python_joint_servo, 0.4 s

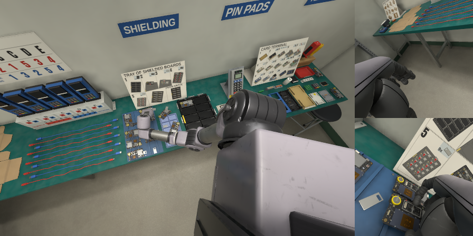R joints 9 1 67 -36 -66 80, 479 -372 36, -1 0 -100, 38 -92 -1, 26, tips 15 20 109, 24 76 110, 5 44 64, -12 42 57, -27 39 53. L joints -43 43 134 9 -52 37, 300 360 194, 0 0 -100, -100 0 0, 96, tips 15 12 123, 26 -105 124, 5 -106 125, -16 -106 122, -40 -102 103. Torso joints 614. Base. Head -76 66. Camera 175 -58 900, 10 -40 -91, -97 -24 0
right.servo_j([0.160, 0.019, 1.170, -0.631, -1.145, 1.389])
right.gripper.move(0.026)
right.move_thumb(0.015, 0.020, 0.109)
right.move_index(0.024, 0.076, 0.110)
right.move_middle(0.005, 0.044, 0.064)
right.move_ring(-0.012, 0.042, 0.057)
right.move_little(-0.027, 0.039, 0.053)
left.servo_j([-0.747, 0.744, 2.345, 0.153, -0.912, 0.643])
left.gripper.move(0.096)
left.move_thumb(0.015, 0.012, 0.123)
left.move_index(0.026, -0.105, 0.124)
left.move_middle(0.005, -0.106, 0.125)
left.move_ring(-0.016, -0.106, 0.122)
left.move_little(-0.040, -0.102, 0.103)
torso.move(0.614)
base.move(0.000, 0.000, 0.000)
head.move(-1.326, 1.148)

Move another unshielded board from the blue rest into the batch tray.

right.servo_j([-0.061, 0.076, 1.444, -0.559, -1.173, 1.361])
right.gripper.move(0.011)
right.move_thumb(0.016, 0.023, 0.108)
right.move_index(0.024, 0.072, 0.109)
right.move_middle(0.005, 0.045, 0.064)
right.move_ring(-0.011, 0.041, 0.058)
head.move(-1.325, 1.148)
